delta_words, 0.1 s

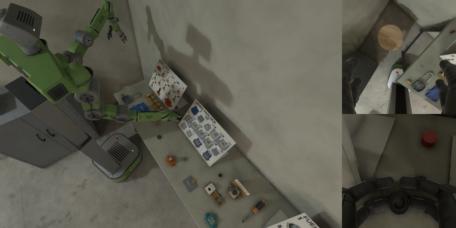R 48 1201 755, 40 78 49, 77 0 -64, 6, tips 18 -14 131, 18 8 131, -18 23 130, -18 -23 130. L -474 809 1303, 0 100 1, 95 0 -31, 126, tips 18 74 147, 18 -74 147, -18 -74 147, -18 74 147. Base. Camera 1213, 0 84 54, 100 1 0

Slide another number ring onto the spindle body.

R left 1 down 2 tipaway 0 close 6t500503500i500496500m500501501r500499501 L right 0 B500500500
